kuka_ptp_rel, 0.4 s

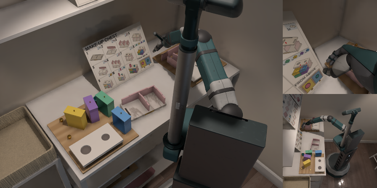R joints -38 58 70 10 56, 637 497 912, -9 57 -82, 98 -8 -16, 22, tips 15 29 124, 21 65 126, 4 65 125. Torso joints 653. Base. Camera -699 62 1980, 64 25 -73, 37 -93 0

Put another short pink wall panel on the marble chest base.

PTP_REL {A1 3.10, A2 1.86, A3 -3.19, A4 2.45, A5 -0.36}
